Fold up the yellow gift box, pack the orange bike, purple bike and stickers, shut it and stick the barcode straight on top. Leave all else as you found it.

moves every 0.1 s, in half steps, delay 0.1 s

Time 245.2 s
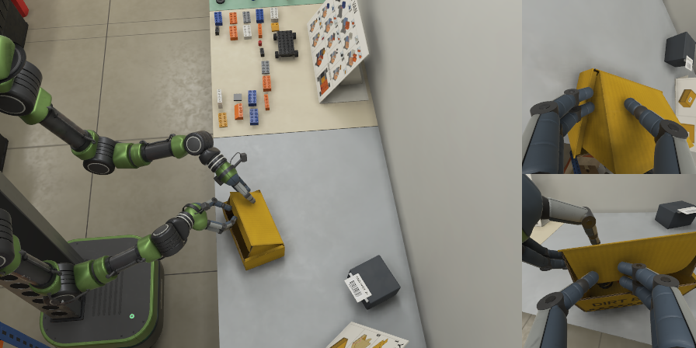C561 R468875424584547526530500405027t500477646i512521647m488522647e346866366 L483876441552582476539452421042t500530645i512470647m488472647e364860472

R489500496 L494522485529522508500t500501500m500478501
R489496496 L494524485531522508500
R479488480i500501500 L492520487532522511500
R465478459 L492508487535522514500
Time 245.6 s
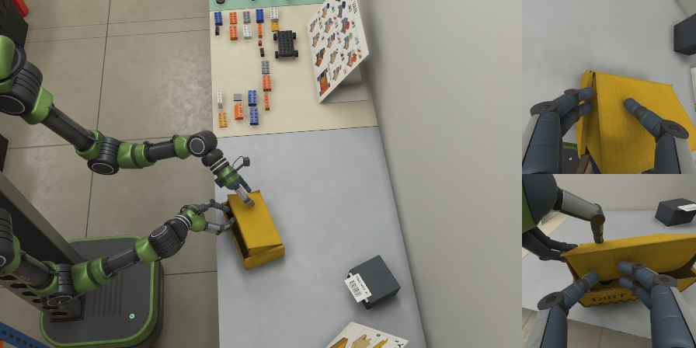C561 R466875423584547526530500405027t500478646i512521648m488522647e344866366 L483876440548586482533464413043t500529645i512470647m488469647e368859471

R468472432 L491506489539520517500t500503501m500482501
R484478410i500501500 L491504495540518518500t500504501
R504484398 L494502498542516518500t500501501i500501500m500497500
R521490393i500499499 L494502498544514521500t500492498i500507498m500516498
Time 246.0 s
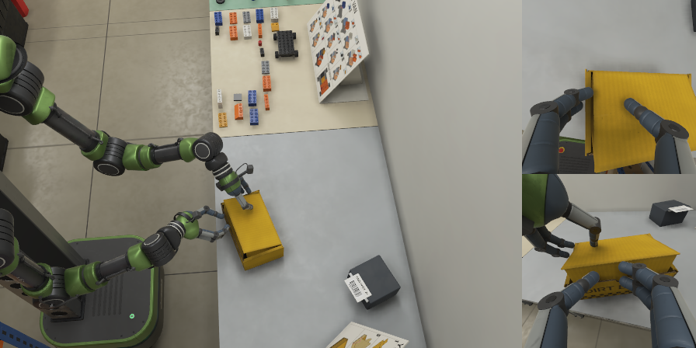C561 R462872414584547527530500405027t500478646i512522647m488522647e339867364 L482877439540591495525483405052t500531645i512470647m488453648e374856469

R529492394 L494506498545512523500t500481495i500514497m500527496
R534494393 L495510496545512523500t500472489i500521493m500531493
R534494393 L497510497536510518500t500507502i500494501m500503500
R533496395 Lt500519505m500494502
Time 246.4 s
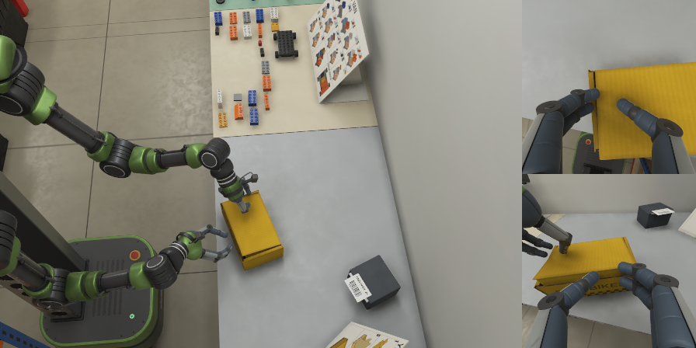C561 R467871395584547527530500405026t500478646i512521646m488522647e343867363 L481879439528595516517512402011t500511639i512486642m488480643e383850463

R527496414 L498504499511502506500t500525507m500490503
R516496446 L497506501t500518504
L497506501t500513503
Lt500510502
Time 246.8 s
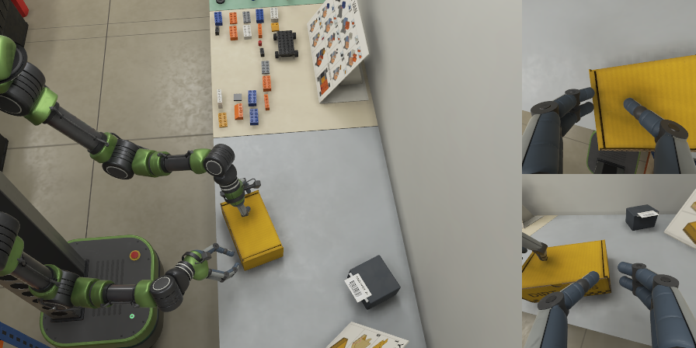C561 R471870383584547527530500405026t500478646i512521646m488522647e347866362 L481879439525594523515519403043t500531645i512471646m488471646e384849462

hold
hold
Lt500508501
hold
hold
R497500501 Lt500507500
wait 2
R497498501 Lt500507501
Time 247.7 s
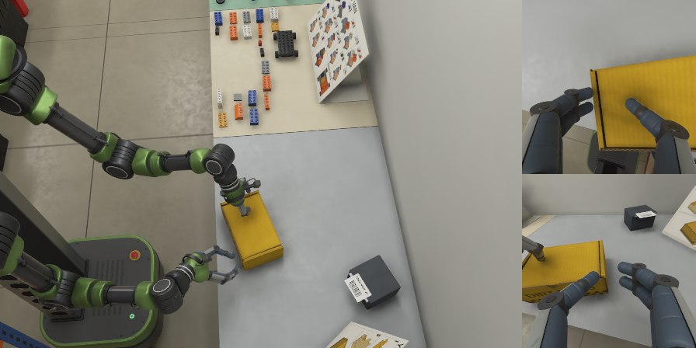C561 R471871382584547527530500405026t500478646i512521646m488522647e347866362 L481879439525594522515519403044t500532645i512470646m488471646e384849462

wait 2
R503498499497498497500t500501500m500499500 L499502497498498499500t500508501i500498500m500498500
R522494486482486485500 L501476496491490501500t500518500i500490500m500489500
R546488471463474473500 L504450493480480504500t500514501i500495500m500495500
R563486458449464464500t500504499i500497500m500496499 L510434489466466506500t500515499i500489500m500489500
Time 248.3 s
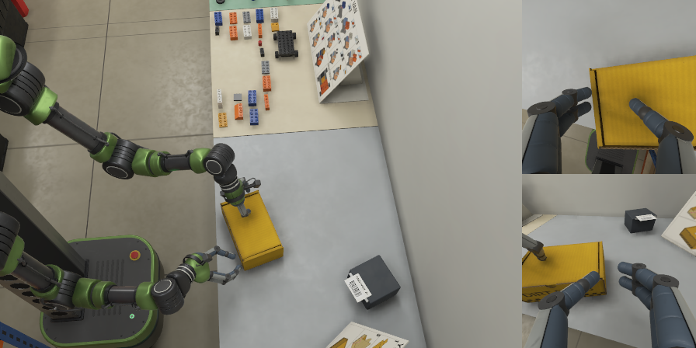C561 R474870381585544528535490407025t500478646i512521646m488521647e350866362 L481876438523595520519515403063t500545646i512465646m488464646e385848462

R570486454442458458500t500501500i500501500m500499500 L509434484456456506500t500511499i500484500m500484500
R571490452439456456500t500504499i500498499m500497499 L509442484449448508500t500510499i500481500m500482500
R571494452439456456500t500501500i500498500m500499500 L509448484447446508500t500506500m500487500
R573502453437456456500t500503499m500497499 L510452482444444509500
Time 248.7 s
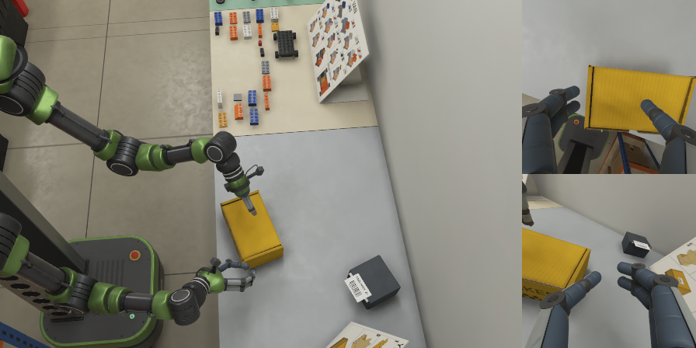C561 R486868373587533536548453426020t500482645i512519646m488518646e364863358 L483867435517599500544492410092t500556645i512447647m488447647e387847464

R573508453437456456500t500501500m500498500 L510458482447448508500
R573514453437456456500t500502500i500499500 L506468487460462506500
R573520453439458456500t500506498i500496499m500496499 Lt500499500
R573528453439458456500t500501500i500498500m500499500
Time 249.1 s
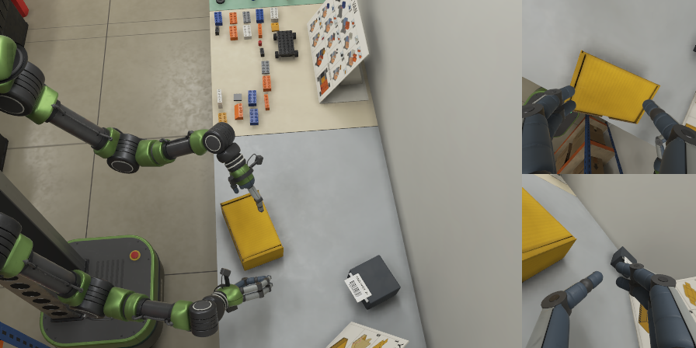C561 R498870366585525547546421459015t500484645i512517646m488516646e377858354 L485861432516597480564475427095t500557645i512445646m488445647e387848466

R573536453437458456500t500504499i500495499m500496499
R573542453437456456500t500498501i500500501m500501500
R568544453440458459500t500504499i500497499m500497499
R549534468455470470500t500499500i500499500m500500501
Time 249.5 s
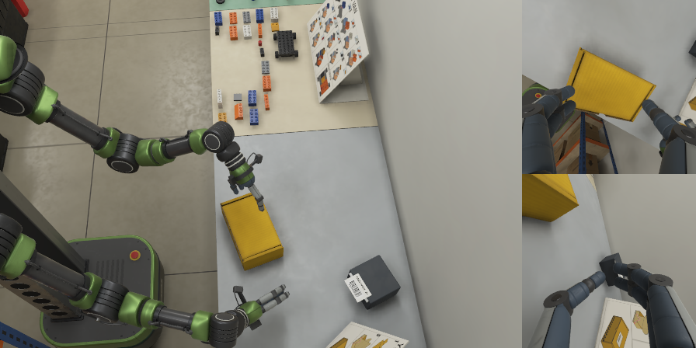C561 R509876359579522557532405493011t500486644i512515646m488514646e386853350 L485861432516597479564474428095t500556645i512445646m488445647e386848467

Rt500498501i500501500m500501501
R508506494
R500500500
hold
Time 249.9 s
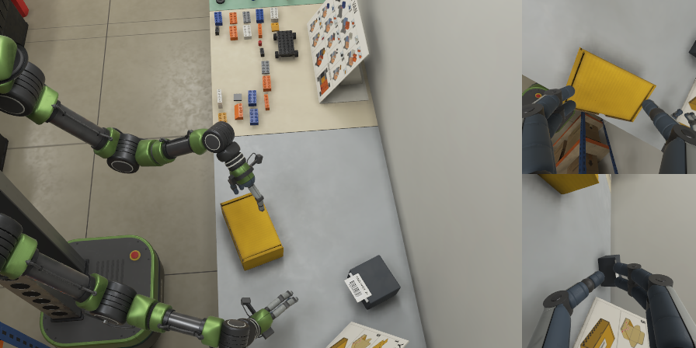C561 R514879356575523561522403510013t500485645i512515646m488515646e392848348 L485861432516597479564474428095t500556645i512445646m488445647e386848467

hold
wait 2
L499498504
R497496503 L499500504
hold
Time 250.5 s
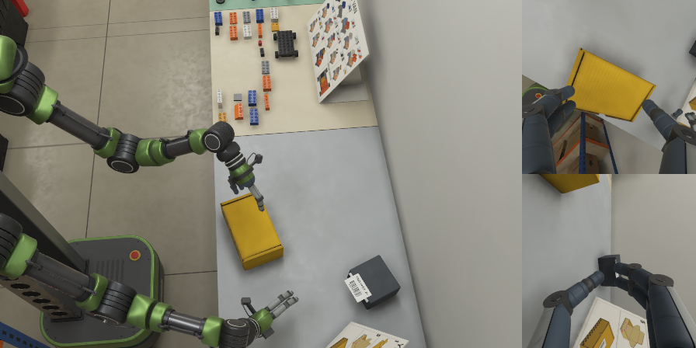C561 R514879356576524561522403511013t500484645i512515646m488515646e392848348 L485861432516597479564474428095t500556645i512445646m488445647e386848467

hold
hold
R497496501 L497498501
B506499500
B516497500
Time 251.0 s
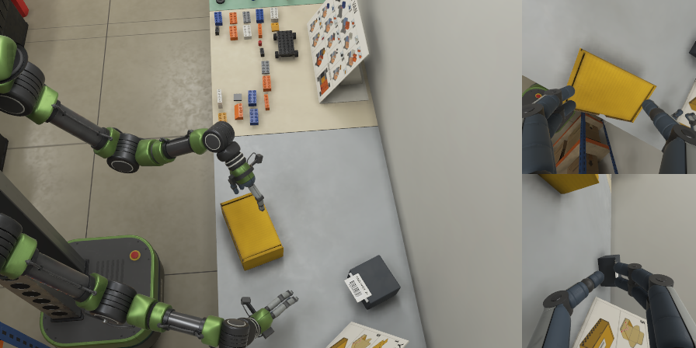C561 R514879356576524561522403511013t500484645i512515646m488515646e392848348 L485861432516597479564474428095t500556645i512445646m488445647e386848467

B527496500
B536495499
B542493499
B546492500
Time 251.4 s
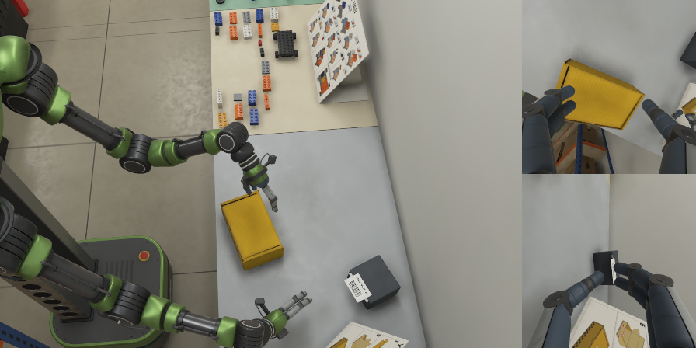C561 R530879355576524561522403511013t500484645i512515646m488515646e408848346 L501862431516597479564474428095t500556645i512445646m488445647e402848465

B546492500
B544493499
B539494499
B532495500
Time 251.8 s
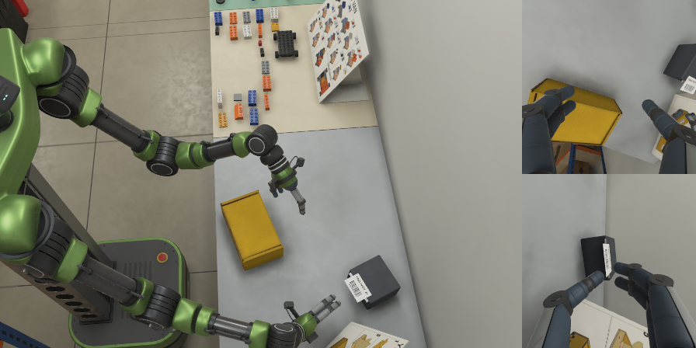C561 R547879352576524561522403510013t500484645i512515646m488515646e423848345 L518862429516597479564474428095t500556645i512445646m488445647e417848463

B522497500
B511499500
hold
hold
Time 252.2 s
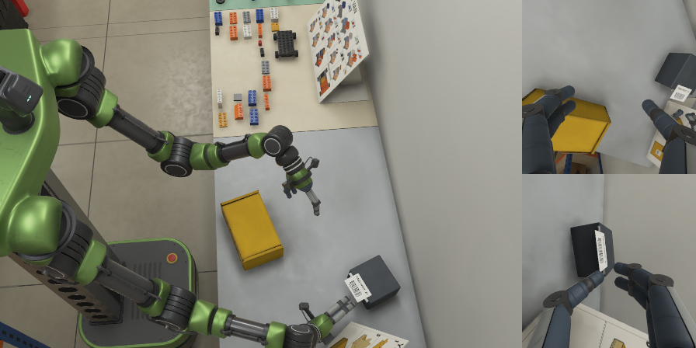C561 R555879352576524561522403510013t500484645i512515646m488515646e433848344 L526862428516597479564474428095t500556645i512445646m488445647e427848463

hold
hold
hold
hold
